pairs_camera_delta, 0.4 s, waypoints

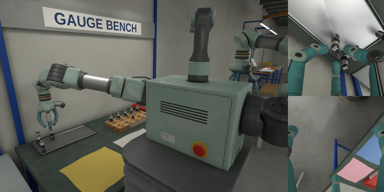R 466 -34 853, 0 97 26, -75 -17 63, 142, tips 0 -82 147, 71 41 147, -71 41 147. L -537 164 967, 1 96 27, 56 22 -80, 33, tips 0 24 147, 21 -12 147, -21 -12 146. Base. Camera 1372, 0 -97 -26

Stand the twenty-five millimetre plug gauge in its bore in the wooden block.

R: position x=+0 y=+0 z=+0 rotation rx=-0.1 ry=+0.0 rz=+0.0 | L: position x=+2 y=+38 z=+13 rotation rx=+0.0 ry=-0.1 rz=+0.2 grip=+1 thumb thumb_x=+0 thumb_y=+0 thumb_z=-1 index index_x=+0 index_y=+0 index_z=+0 middle middle_x=+0 middle_y=+0 middle_z=+0 | base forward=+0 left=+0 turn_left=+0.0
